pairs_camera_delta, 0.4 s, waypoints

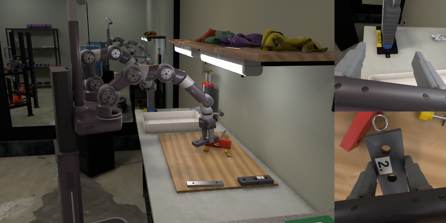R 228 152 1642, 9 94 33, 48 25 -84, 50. L -135 -171 2152, 2 18 98, 100 6 -3, 84. Base. Camera 662, 0 -97 -26

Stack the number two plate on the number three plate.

R: position x=-42 y=-59 z=+132 rotation rx=+4.1 ry=-9.6 rz=-8.8 grip=-10 | L: position x=+38 y=+72 z=-130 rotation rx=+7.3 ry=+12.7 rz=+3.0 | base forward=+0 left=+0 turn_left=+0.0
